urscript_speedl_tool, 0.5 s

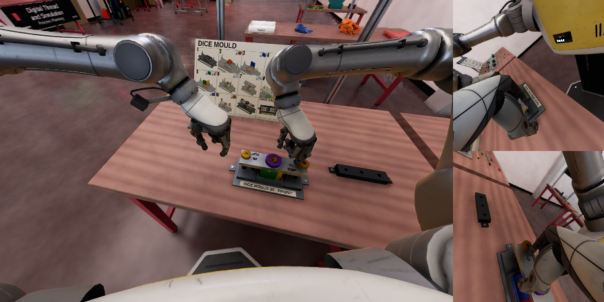R 198 362 296, -3 100 0, 49 1 -87, 35, tips 12 13 134, 15 82 135, 7 47 80, -11 43 71. L -35 315 269, 1 100 0, -93 1 38, 23, tips 14 -24 134, 16 -78 136, 7 -47 80, -11 -44 71. Base. Camera 467, 0 77 64, 100 0 0

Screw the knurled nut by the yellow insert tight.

speedl(in_tool([0.005, 0.004, 0.001, 0.00, 0.00, 0.00]), a=5) # right
rq_move(131) # right
set_thumb([0.000, 0.000, 0.000]) # right
set_index([0.001, -0.027, 0.007]) # right
set_middle([0.000, 0.000, 0.000]) # right
set_ring([0.000, 0.000, 0.000]) # right
speedl(in_tool([-0.002, -0.007, -0.001, -0.01, 0.00, 0.00]), a=5) # left
rq_move(200) # left
set_thumb([0.000, 0.000, 0.000]) # left
set_index([0.000, 0.000, 0.000]) # left
set_middle([0.000, 0.000, 0.000]) # left
set_ring([0.000, 0.000, 0.000]) # left
set_base([-0.001, -0.002, -0.006])
